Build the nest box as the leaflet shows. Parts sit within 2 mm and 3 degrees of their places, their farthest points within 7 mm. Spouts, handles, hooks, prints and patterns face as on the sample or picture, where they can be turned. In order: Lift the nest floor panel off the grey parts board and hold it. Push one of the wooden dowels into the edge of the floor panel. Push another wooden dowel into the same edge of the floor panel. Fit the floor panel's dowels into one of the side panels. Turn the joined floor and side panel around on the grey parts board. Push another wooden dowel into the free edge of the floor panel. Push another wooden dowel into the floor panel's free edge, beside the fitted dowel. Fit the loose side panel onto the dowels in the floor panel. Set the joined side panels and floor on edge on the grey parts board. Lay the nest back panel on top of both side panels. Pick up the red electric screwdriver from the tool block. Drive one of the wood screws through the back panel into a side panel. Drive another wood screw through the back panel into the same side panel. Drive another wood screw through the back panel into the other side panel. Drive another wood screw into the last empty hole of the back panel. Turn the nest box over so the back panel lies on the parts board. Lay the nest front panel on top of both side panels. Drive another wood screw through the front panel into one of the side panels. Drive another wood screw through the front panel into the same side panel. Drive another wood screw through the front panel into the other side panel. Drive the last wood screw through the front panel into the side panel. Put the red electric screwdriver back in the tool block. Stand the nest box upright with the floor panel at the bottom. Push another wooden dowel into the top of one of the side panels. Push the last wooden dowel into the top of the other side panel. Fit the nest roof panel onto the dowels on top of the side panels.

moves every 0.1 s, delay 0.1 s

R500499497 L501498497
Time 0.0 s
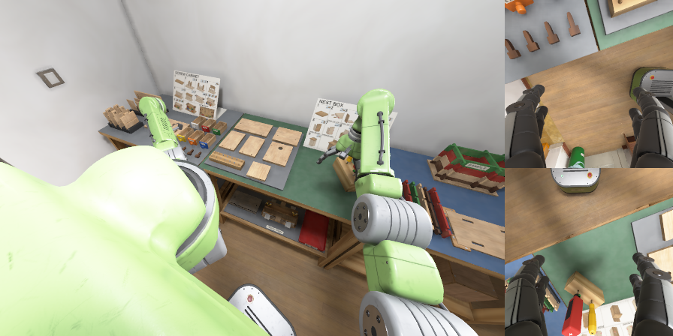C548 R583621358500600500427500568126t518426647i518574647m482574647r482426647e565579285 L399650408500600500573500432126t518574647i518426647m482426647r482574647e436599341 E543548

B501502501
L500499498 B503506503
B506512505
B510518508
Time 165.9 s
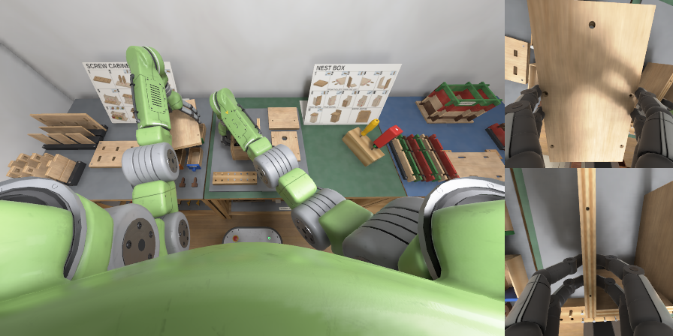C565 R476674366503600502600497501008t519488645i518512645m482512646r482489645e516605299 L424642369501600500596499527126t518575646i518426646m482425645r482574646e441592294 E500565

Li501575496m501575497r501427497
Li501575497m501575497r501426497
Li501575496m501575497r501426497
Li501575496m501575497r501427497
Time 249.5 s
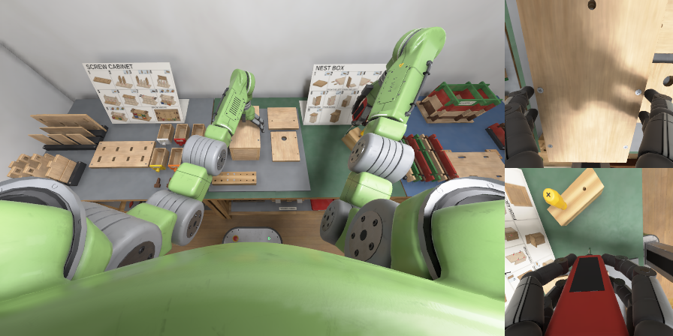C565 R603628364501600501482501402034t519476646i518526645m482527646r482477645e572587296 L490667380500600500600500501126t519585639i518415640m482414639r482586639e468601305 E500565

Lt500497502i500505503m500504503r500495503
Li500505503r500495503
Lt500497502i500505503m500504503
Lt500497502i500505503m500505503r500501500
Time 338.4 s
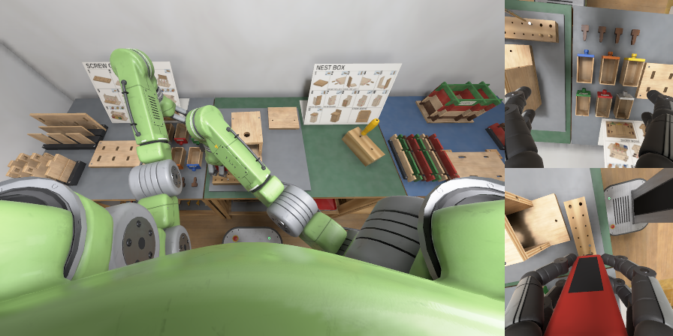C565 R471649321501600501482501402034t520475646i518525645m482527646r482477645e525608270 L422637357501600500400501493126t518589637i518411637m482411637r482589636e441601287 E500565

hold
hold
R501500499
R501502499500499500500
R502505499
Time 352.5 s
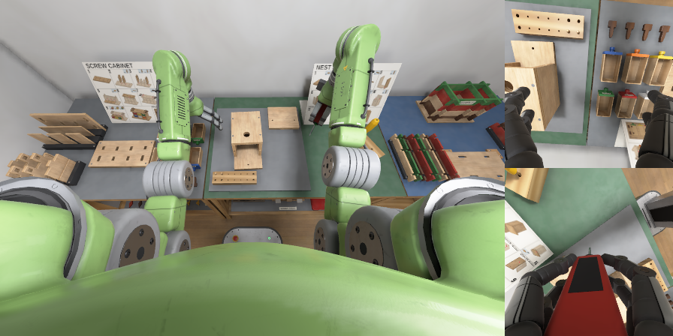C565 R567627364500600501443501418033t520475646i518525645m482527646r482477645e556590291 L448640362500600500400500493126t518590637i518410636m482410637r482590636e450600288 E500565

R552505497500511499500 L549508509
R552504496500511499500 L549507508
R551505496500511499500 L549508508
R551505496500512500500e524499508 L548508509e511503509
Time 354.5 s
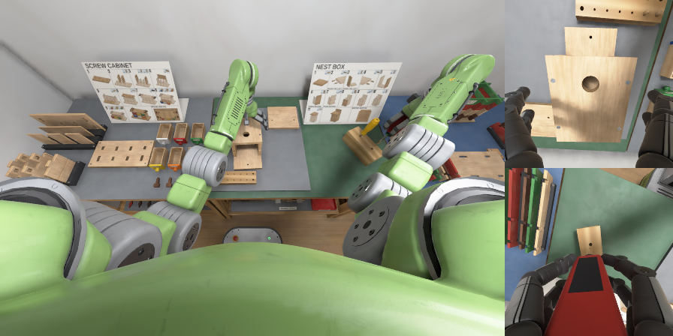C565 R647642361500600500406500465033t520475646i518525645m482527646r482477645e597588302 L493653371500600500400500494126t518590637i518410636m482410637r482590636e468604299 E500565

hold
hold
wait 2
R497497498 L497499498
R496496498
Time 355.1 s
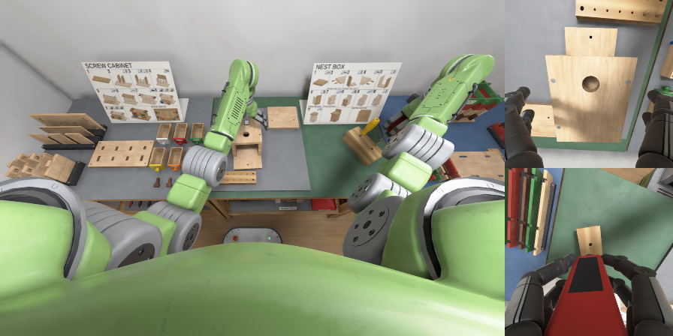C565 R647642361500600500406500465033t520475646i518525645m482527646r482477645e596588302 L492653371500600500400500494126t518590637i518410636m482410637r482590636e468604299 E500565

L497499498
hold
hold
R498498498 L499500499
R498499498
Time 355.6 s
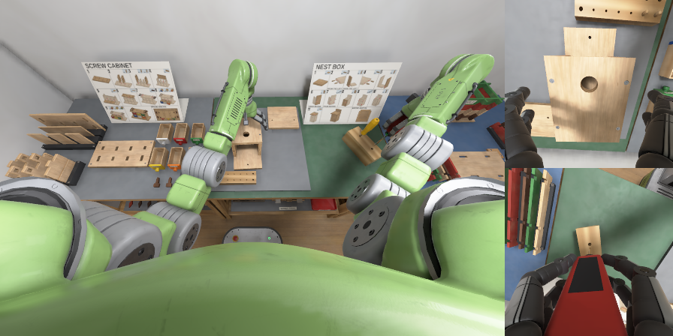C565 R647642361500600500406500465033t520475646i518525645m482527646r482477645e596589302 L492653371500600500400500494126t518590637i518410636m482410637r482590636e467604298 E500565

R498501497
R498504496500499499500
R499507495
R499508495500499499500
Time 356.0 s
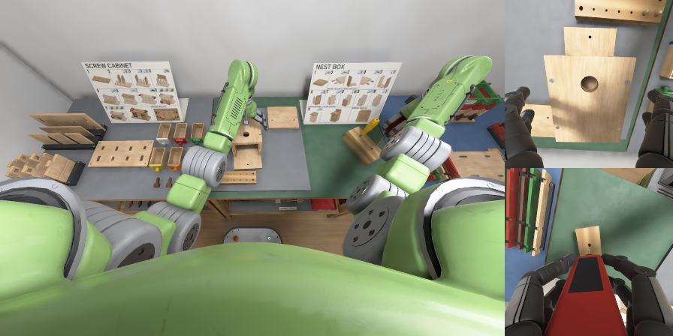C565 R646643360501600500407501464033t520475646i518525645m482527646r482477645e596590302 L492653371500600500400500494126t518590637i518410636m482410637r482590636e467604298 E500565

R498508496
R498507498
R498509499
R499512499
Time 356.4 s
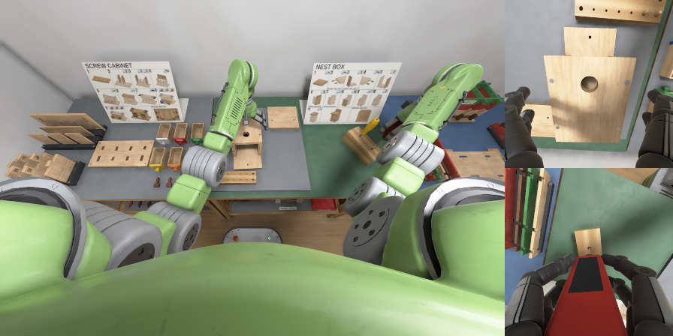C565 R646648360502600500407501463033t520475646i518525645m482527646r482477645e595593301 L492653371500600500400500494126t518590637i518410636m482410637r482590636e467604298 E500565

R498515498
R498516498
R498516498
R498515498
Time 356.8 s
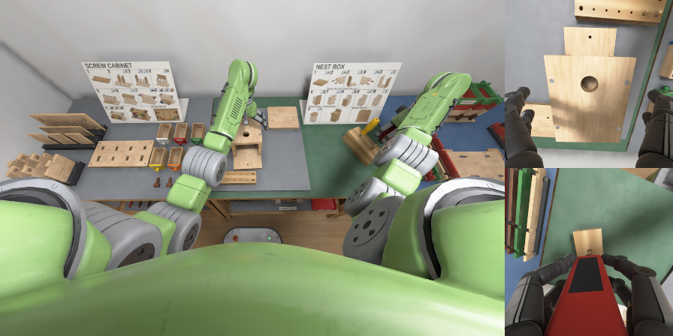C565 R647655360502600500407501463033t520475646i518525645m482527646r482477645e595596301 L492653371500600500400500494126t518590637i518410636m482410637r482590636e467604298 E500565

R498512498
R498509498
R498505498
R498502498
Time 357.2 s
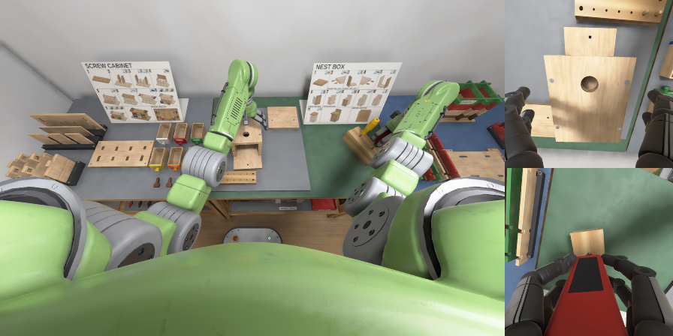C565 R646662360502600500407502463033t520475646i518525645m482527646r482477645e595599300 L492653371500600500400500494126t518590637i518410636m482410637r482590636e467604298 E500565

hold
hold
R499499498t499526489i500465484m500463484r500534484 L499503498t500496503i500504503m500504503r500496503
Rt500505499i500493499m500493499r500507499 L499507498t500491505i500512506m500517508r500486507
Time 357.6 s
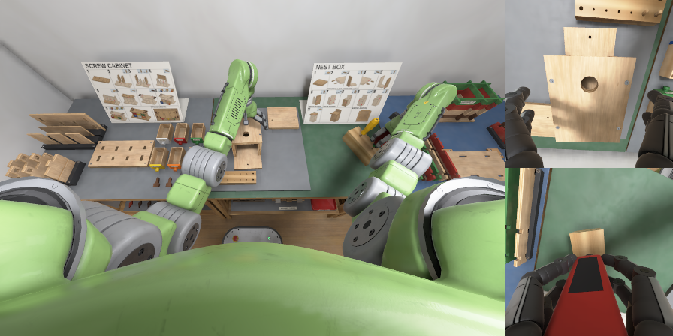C565 R646663360502600500407502463034t520475646i518525645m482527646r482477645e595599300 L492653371500600500400500494126t518590637i518410636m482410637r482590636e467604298 E500565

Rt500499500i500500501m500500501r500499500 L499512498t500497502i500501501m500504502r500497502
Rt500499500i500501500m500501500 L499515498i500500501r500499500
Rt500499499i500501499m500501499r500499499 L499514499i500497499r500504498
R499499499t500499499i500502499m500501499r500499499 L499510499
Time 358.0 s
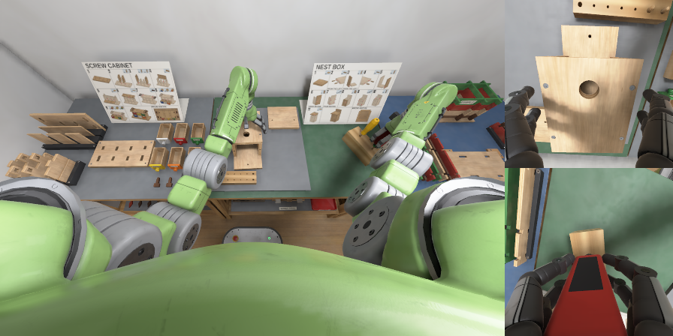C565 R647663360502600500407502463039t520472646i518527646m482529647r482474646e595599301 L492659371500600500400500494126t518585640i518414639m482416640r482585640e468607298 E500565

R498497499t499493500i500507500m500507500r500492500 L499506499500500500500
R498496498t499486501i500513501m500513501r500485501 L499505498
R498495498t499489501i500511501m500512500r500488501
R498493498t499494500m500506500
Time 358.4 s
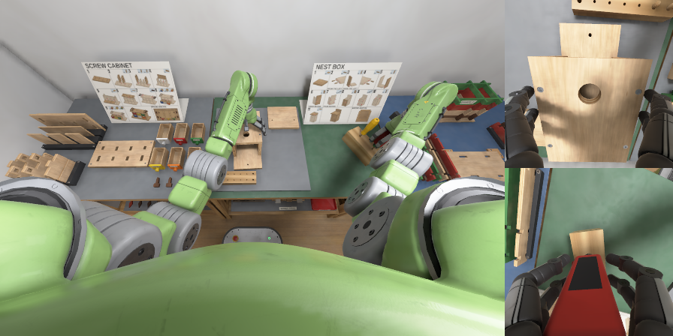C565 R647662360502600500407501463057t519463646i518536646m482537647r482465646e595599301 L492662371500600500400500494126t518586639i518414639m482415639r482586639e467609298 E500565

R498494499i500502500m500501500
R499496499m500499500
hold
hold
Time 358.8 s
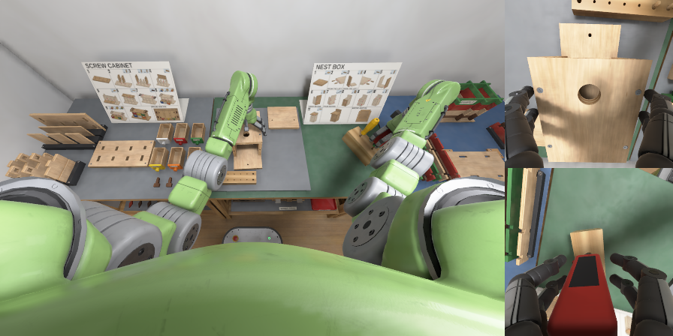C565 R647660360502600500407502463064t518460646i518540646m482541647r482461646e595599301 L492662371500600500400500494126t518586639i518414639m482415639r482586639e468609298 E500565

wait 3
Lt500494504i500505503m500504503r500496503
hold
Lt500494504m500505503r500496503
Lt500496502i500504502m500505503r500495503
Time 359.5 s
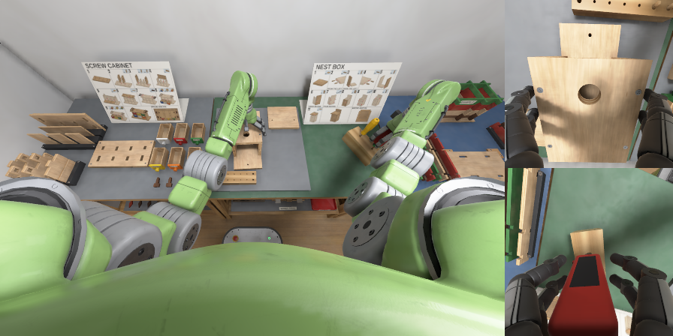C565 R647660360502600500407501463064t518460646i518540646m482540646r482461646e595598301 L492662371500600500400500494126t518582642i518417641m482417641r482584641e468609298 E500565

Li500503502m500505503r500495503
Lt500498501i500503502m500504503r500495503
Lt500503498m500500499r500499500
Lt500495502i500510504m500512505r500488505
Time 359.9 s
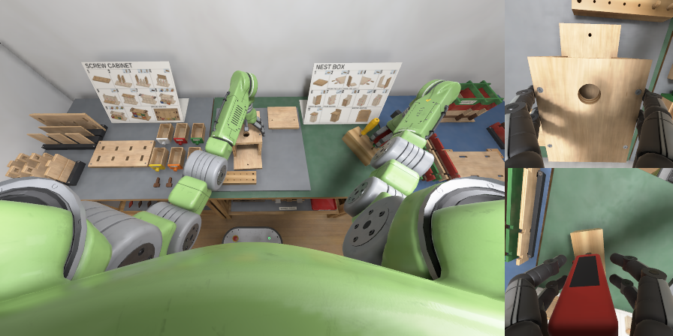C565 R647660360502600500407501463064t518460646i518540646m482540646r482461646e595598301 L492662371500600500400500494126t518579644i518421643m482420644r482580644e468609298 E500565

Lt500476506i500537508m500541508r500460508
Lt500458507i500564504m500567504r500433504
Lt500453505i500572499m500574498r500425499
Lm500573498
Lt500454505
hold
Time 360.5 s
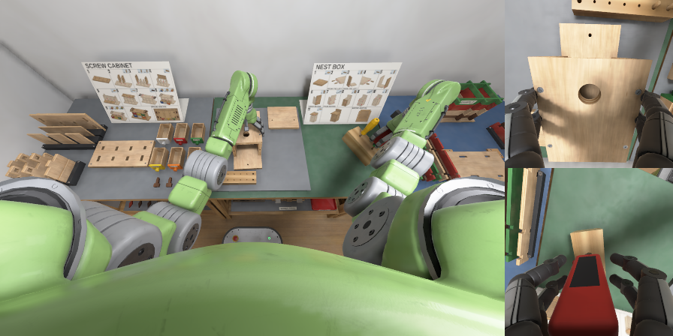C565 R647660360502600500407501463064t518460646i518540646m482540646r482461646e595598301 L492662371500600500400500494126t518575644i518426645m482426645r482575644e468609298 E500565

hold
R498496498 L499498499
R498492498 L499496499
R498485499 L499490499
R499478498 L499482500500501500500
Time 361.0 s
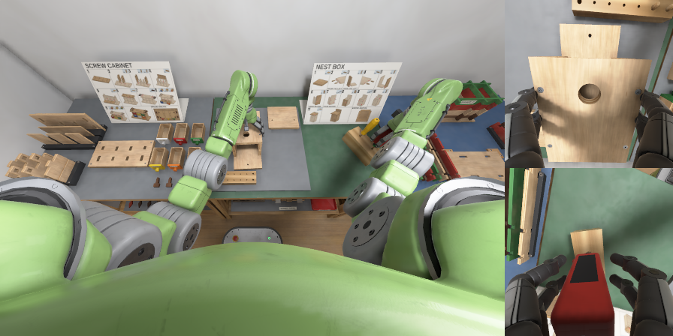C565 R646658360502600500407501463064t518460646i518540646m482540646r482461646e595598300 L492661370500600499400500494126t518576644i518426645m482426645r482575644e467609298 E500565

R499469497 L499473503501505500500
R499463497 L498470505502509500500
R498459497 L499469504501515500500
R498457497 L498475504501520500500
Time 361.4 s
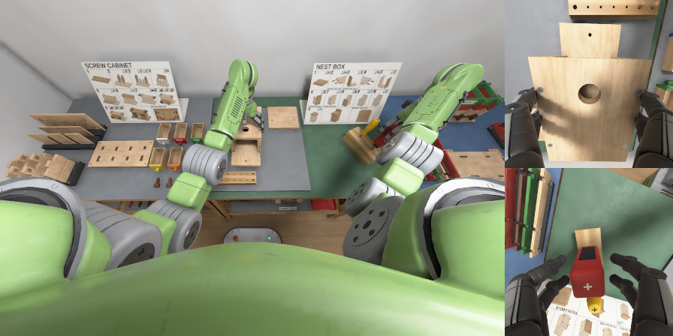C565 R647645359502600500407502463064t518460646i518540646m482540646r482461646e595593300 L492653372499600499400499504126t518576644i518426645m482426645r482575644e468604299 E500565

R498461498500499500500 L498483504501523499500
R497468499 L498491502501524500500
R493481499500495500500 L498493501501525500500
R490491500500490500500 L498492501501526499500
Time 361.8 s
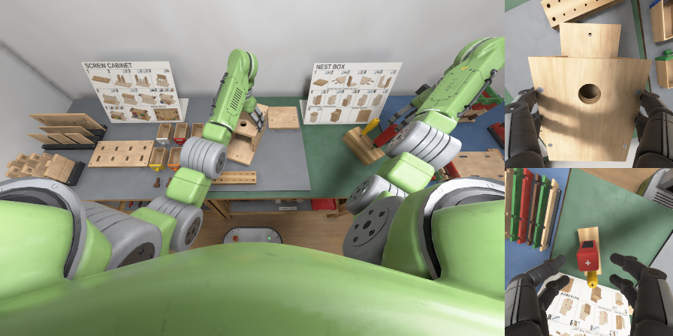C565 R646630360502600500408502462064t518460646i518540646m482540646r482461646e596584301 L492648374499600499408500539126t518576644i518426645m482426645r482575644e468598301 E500565

R486498500500486500500 L498493500501526499500
R482500501500482500500 L498493499502525500500
R480501502500480500500 L498495499502525500500
R479501502500479500500 L498496498501526499500
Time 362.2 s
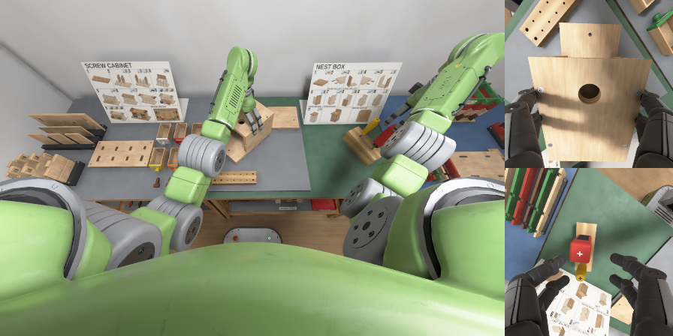C565 R640630361502600501419502441064t518460646i518540646m482540646r482461646e592584300 L491647375499600500430500572126t518576644i518426645m482426645r482575644e468596301 E500565

R479502501500479500500 L498496498501526499500
R479503502500479500500 L497496498501526499500
R480503502500479501500 L497497497501526499500
R480503502500479501500 L498496497501526499500
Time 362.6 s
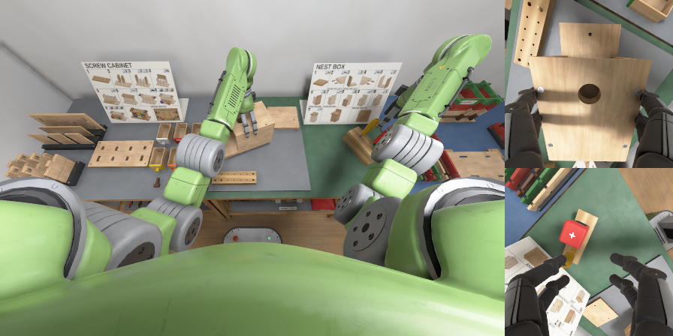C565 R631631363502600501442502418064t518460646i518540646m482540646r482461646e587586300 L491647375500600500464500593126t518576644i518426645m482426645r482575644e468594301 E500565

R480503502500479500500 L498497497501526499500
R479504502500479500500 L498496498501526500500
R479503502500479500500 L497497498500525500500
R480503502500479500500 L498496498500525500500e500498502
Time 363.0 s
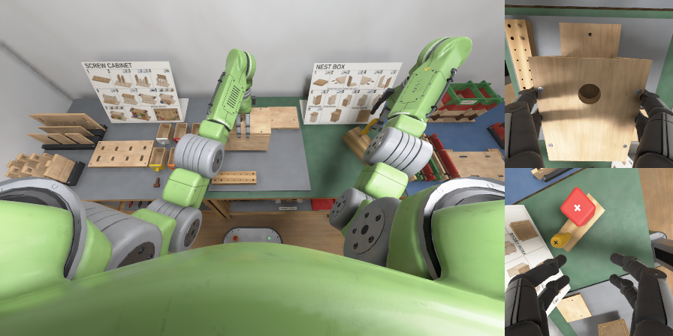C565 R623633364501600501471502404064t518460646i518540646m482540646r482461646e583587299 L490648374499600501504499600126t518576644i518426645m482426645r482575644e467593300 E500565

R480503502500479500500 L497496499502525501500
R480503501500479500500 L497496500505524503500
R480503501500479501500 L496495502508522506500
R480503501500479501500 L495495504510521508500
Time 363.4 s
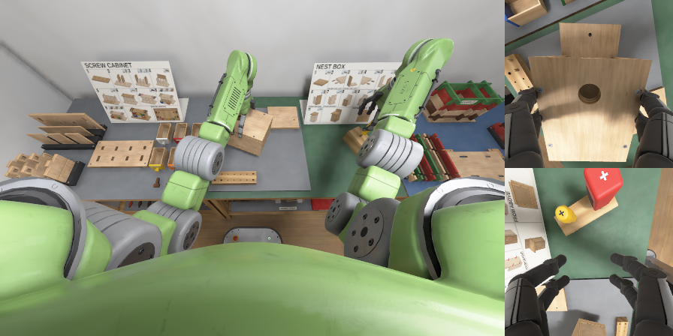C565 R615635366501600501503501400064t518460646i518540646m482540646r482461646e578587298 L489648375496600506541496591126t518576644i518426645m482426645r482575644e468593298 E500565

R480502502500479500500 L495494505512521509500
R479504502500480500500 L495493506513520510500
R479503503500479500500 L494491506514520510500
R480503502500479500500 L494489506514520510500
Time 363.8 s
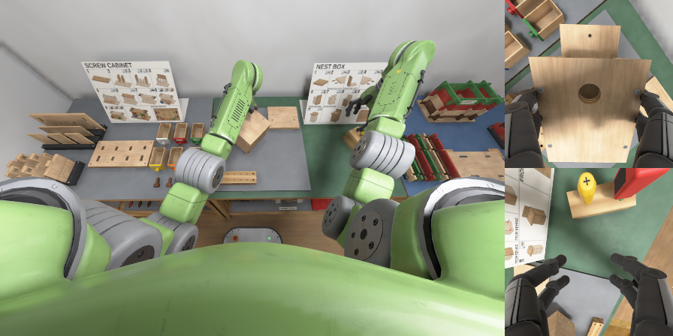C565 R606637368500600501534501406064t518460646i518540646m482540646r482461646e574588298 L487646379486595527569490572126t518576644i518426645m482426645r482575644e468597292 E500565

R480503502500479500500 L494490506514520510500
R480503502500479500500 L494491506513520510500
R480503502500479500500 L494495506513520510500
R480503502500480500500 L494498506514519510500
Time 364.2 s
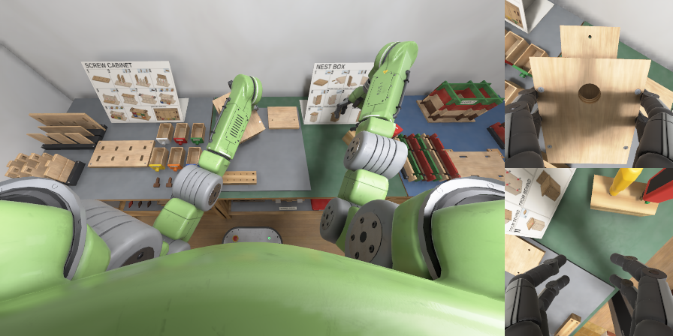C565 R598639370500600500563500422064t518460646i518540646m482540646r482461646e570588298 L485644384484585549589491545126t518576644i518426645m482426645r482575644e466603283 E500565

R479503502501480500500 L494501505513518509500
R480503502501479500500e492510503 L494503504512515507500e495507490
R480504502500479500500 L496503502509511505500
R480503502500479500500 L497501500506507503500
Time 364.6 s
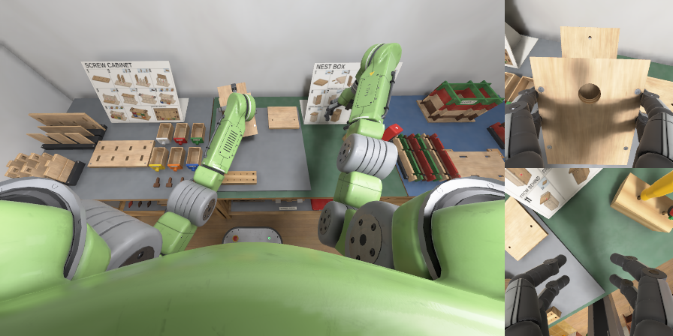C565 R590641372500600501584501445064t518460646i518540646m482540646r482461646e566589298 L483646387488574566598498520126t518576644i518426645m482426645r482575644e462609275 E500565

R482502502500480500500
R484502501500483500500
R488502500500488501500 L500496498502500501500
R493501499500493501500
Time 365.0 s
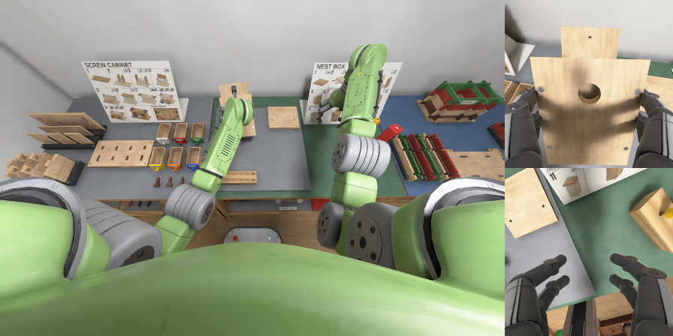C565 R582643373500600500596500471064t518460646i518540646m482540646r482461646e563590298 L482647388490572569599499516126t518576644i518426645m482426645r482575644e461610272 E500565

R496499499500496500500
hold
hold
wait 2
Lm500571499
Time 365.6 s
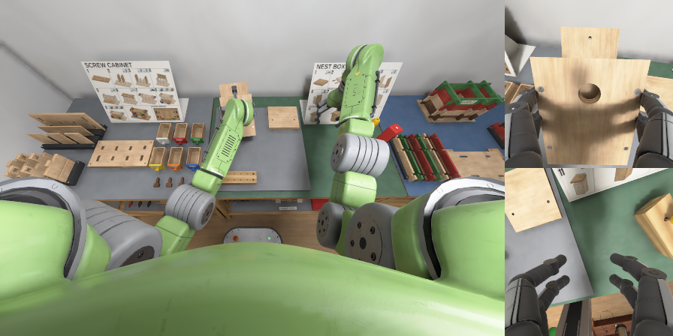C565 R581643373499600500597501476064t518460646i518540646m482540646r482461646e562590298 L483647388489571569599500516126t518576644i518426645m482426645r482575644e461610272 E500565

R500499498 L499495497502501500500
R501499497 L500495498
Le501503504
hold
hold
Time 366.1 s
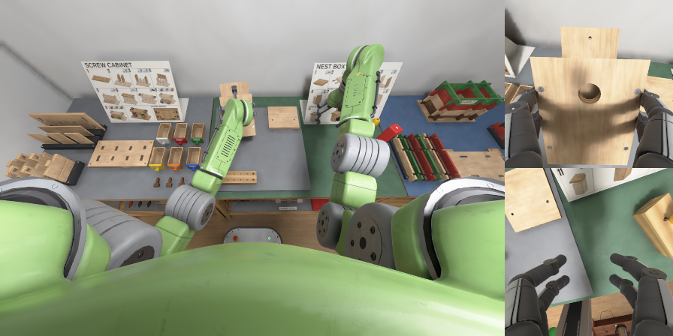C565 R581643373499600500597501476064t518460646i518540646m482540646r482461646e563590298 L483646388490571570599499515126t518576644i518426645m482426645r482575644e461611272 E500565

hold
L499498497502500501500
L499500497503500501500
L500503496504500500500
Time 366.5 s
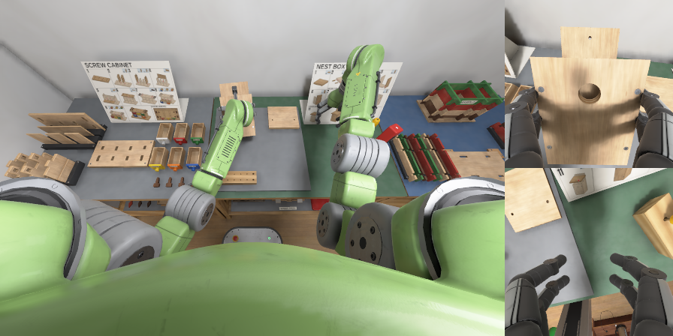C565 R581643373499600500597501476064t518460646i518540646m482540646r482461646e563590298 L482647388489570570599500515126t518576644i518426645m482426645r482575644e461611272 E500565

L500504495505500500500
L500504491507500501500
L501502486509500502500
L502501481512500502500
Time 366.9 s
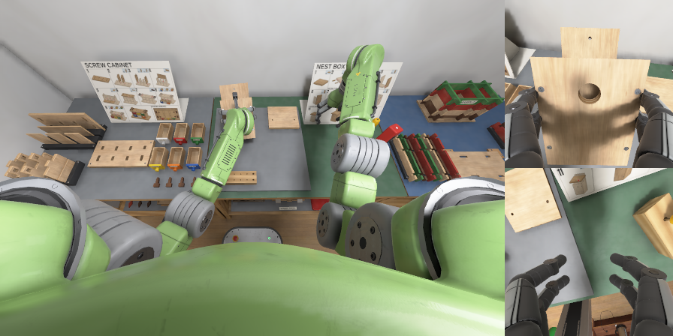C565 R581643373499600500597501476064t518460646i518540646m482540646r482461646e563590298 L483650386489565575599500515126t518576644i518426645m482426645r482575644e460614268 E500565

L502502478514500502500
L503503477515500502500
L503504477515500503500
L502505478515500503500
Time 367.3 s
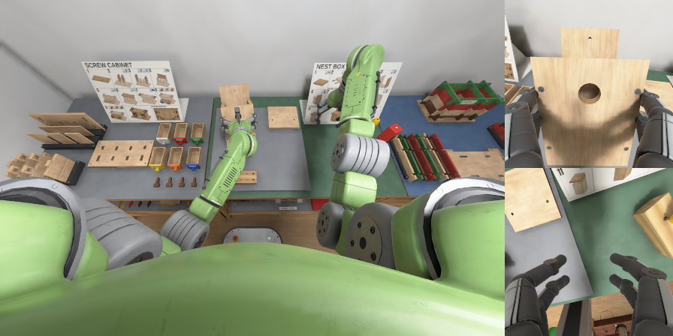C565 R581643373499600500597501476064t518460646i518540646m482540646r482461646e563590299 L484652378487549586599500515126t518576644i518426645m482426645r482575644e456620257 E500565

L502506479515500502500
Re500508502 L502508480515500502500e494508490
Re500508501 L503509480515500503500e492516487
L502511480515500503500
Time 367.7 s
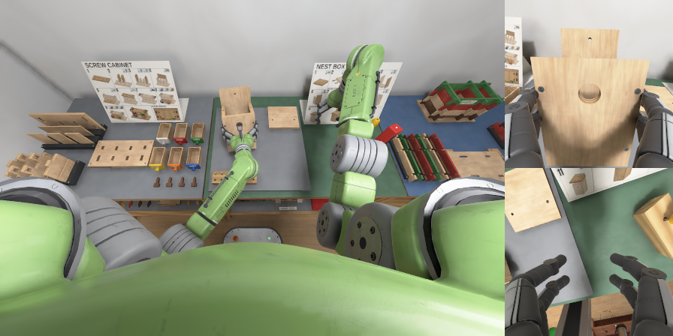C565 R581643374499600500597501476064t518460646i518540646m482540646r482461646e563591299 L485655370485530594599500515126t518576644i518426645m482426645r482575644e452625248 E500565

L501511482516500502500
L501511484515500502500
L501510486513500502500
L501508490510500502500
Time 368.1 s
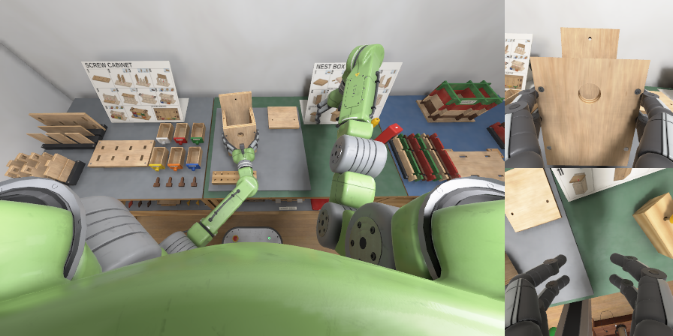C565 R581643374499600500597501476064t518460646i518540646m482540646r482461646e563592299 L486660363485510598599500515126t518576644i518426645m482426645r482575644e448632244 E500565

L500506493507500501500
L500504494506500501500
L500503495505500501500
L500502496504500501500
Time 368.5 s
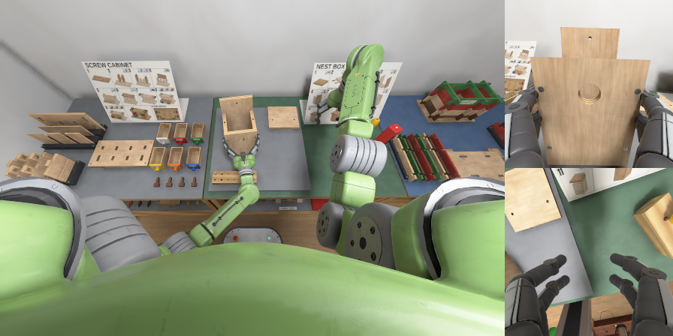C565 R581643374499600500597501476064t518460646i518540646m482540646r482461646e563592299 L487663360485500599599500515126t518576644i518426645m482426645r482575644e448635244 E500565

L500501496504500501500
L500501496
L500500497502500500500
hold
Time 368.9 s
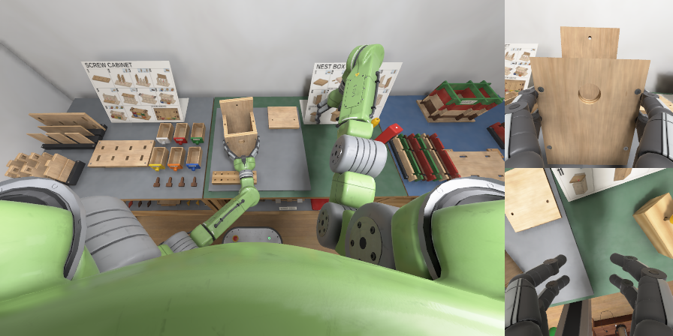C565 R581643374499600500597501476064t518460646i518540646m482540646r482461646e563592299 L487664359485497599599500515126t518576644i518426645m482426645r482575644e448636244 E500565

hold
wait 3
L499499499500500500500t501477506i500536507m500536507r500463507
Lt500499500i500500501m500500501r500500501
Lt500501500i500499500m500499500r500501500
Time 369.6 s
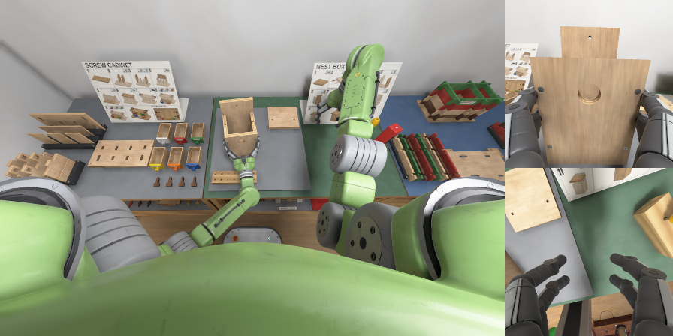C565 R581643374499600500597501476064t518460646i518540646m482540646r482461646e563592299 L487664359485497599599500515126t518577644i518425645m482425645r482576644e448636244 E500565

Lt500501501i500499501m500499501r500501501
Lt500501501i500500501m500500501r500500501
Lt500502500i500500501m500500501r500500501
Lt500505497i500496498m500496498r500503498
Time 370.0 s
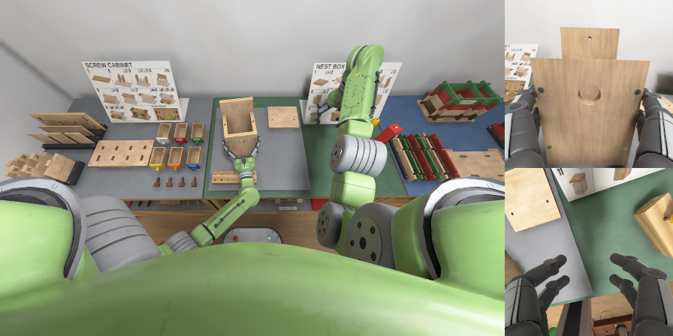C565 R581643374499600500597501476064t518460646i518540646m482540646r482461646e563592300 L487664359485496599599500515126t518580644i518420644m482420644r482581643e448636244 E500565

Lt500509493i500491493m500491493r500508493
Lt500511491i500486488m500485487r500514488
Lt501507494i500490492m500491492r500510492
Li500495497m500496497r500505497
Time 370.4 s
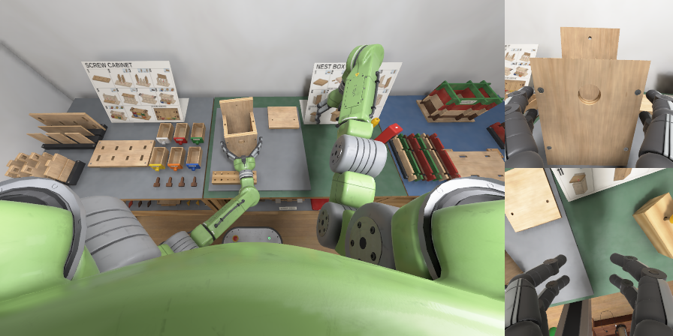C565 R581643374499600500597501476064t518460646i518540646m482540646r482461646e563592300 L487664359485496599599500515126t518590636i518411637m482411636r482589636e448636244 E500565

hold
Li500501501r500499501
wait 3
L500499497
L500499493
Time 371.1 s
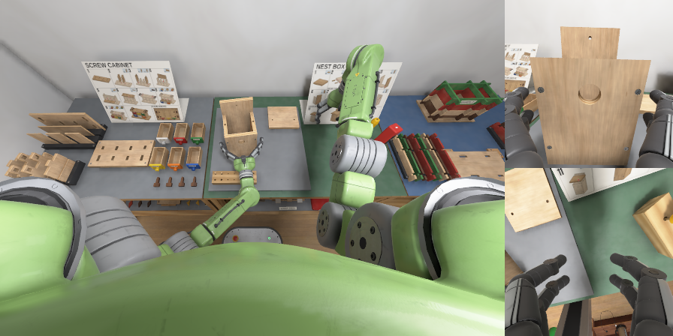C565 R581643374499600500597501476064t518460646i518540646m482540646r482461646e563592300 L487664359485496599599500515126t519591635i518409636m482409636r482591635e448637244 E500565

L501500487
L502500481
L503499479
L502499479
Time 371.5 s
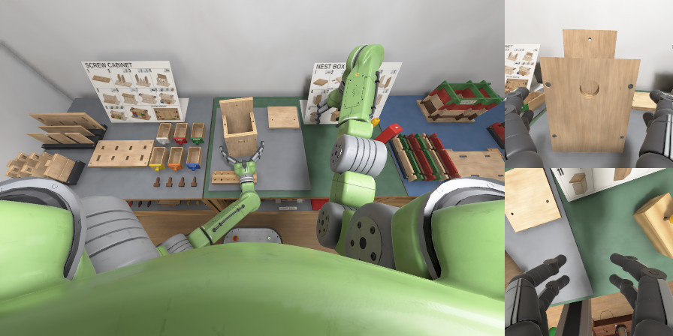C565 R581643374499600500597501476064t518460646i518540646m482540646r482461646e563592300 L488664353485497599599500515126t519591635i518409636m482409636r482591635e446636243 E500565

L502500483
L501500488
L500499493
L500499497
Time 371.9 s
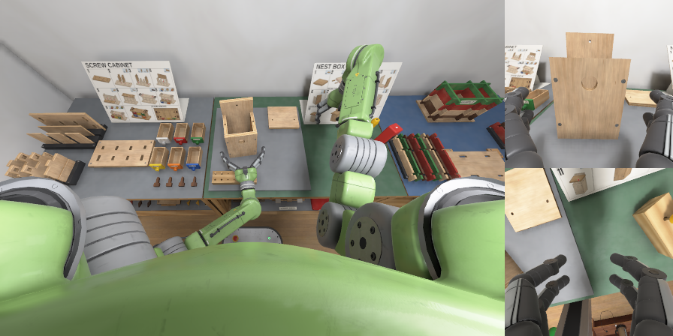C565 R581643374499600500597501476064t518460646i518540646m482540646r482461646e563592300 L489665346485497599599500515126t519591635i518409636m482409636r482591635e443636241 E500565

hold
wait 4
L500500500
hold
L499500499
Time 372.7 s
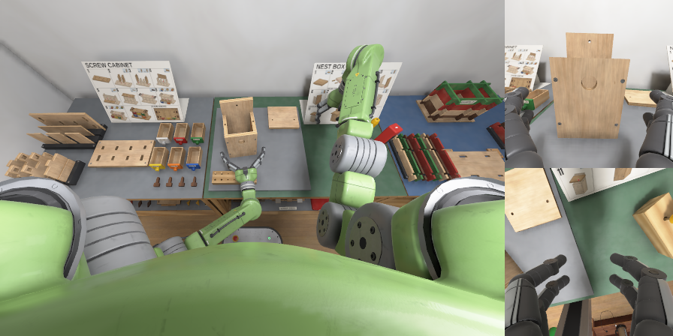C565 R581643374499600500597501476064t518460646i518540646m482540646r482461646e563592300 L489665346485496599599500515126t519591635i518409636m482409636r482591635e443636241 E500565

hold
hold
L499499499498500500500t500495504i500506504m500506504r500495504
L499498498496500499500t500489508i500512508m500511508r500489508
L498497497492500499500t500488508i500512508m500512508r500488508
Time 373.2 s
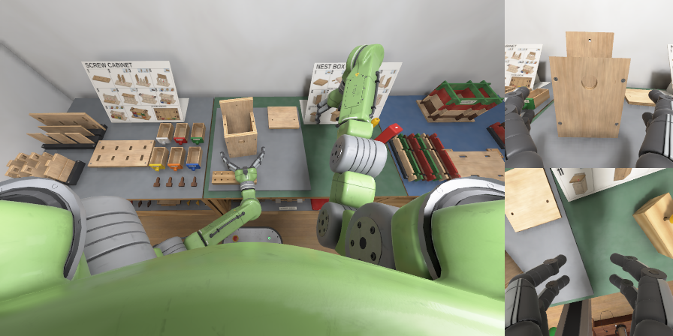C565 R581643374499600500597501476064t518460646i518540646m482540646r482461646e563592300 L489665346485498599599500515126t519589637i518411637m482411637r482589637e442635241 E500565

L496497497488500499500t500488507i500511507m500512507r500487507
L495496496485499498500t500490505i500511505m500513505r500487505
L495496496483499497500t500492503i500511503m500512503r500489503
L496495496482500497500t500494502i500511502m500509502r500491502
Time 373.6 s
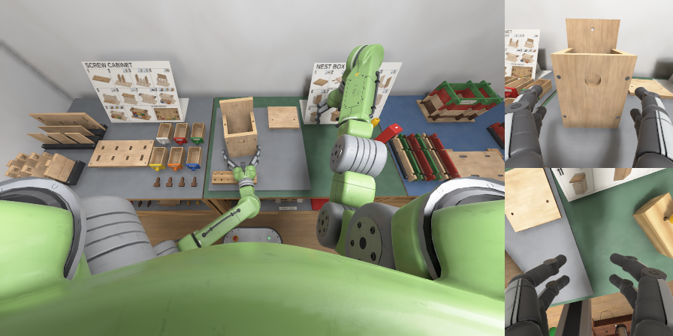C565 R581643374499600500597501476064t518460646i518540646m482540646r482461646e563592300 L487664345485518597599500516126t519574646i518425646m482426646r482573646e440632238 E500565

L496495496482500497500t500495500i500511500m500511500r500489500
L496495496482500497500t500495500i500512500m500512500r500487500
L496496496482500497500t500494500i500511500m500512500r500488500
L495496496482500497500t500490500i500512500m500512500r500488500
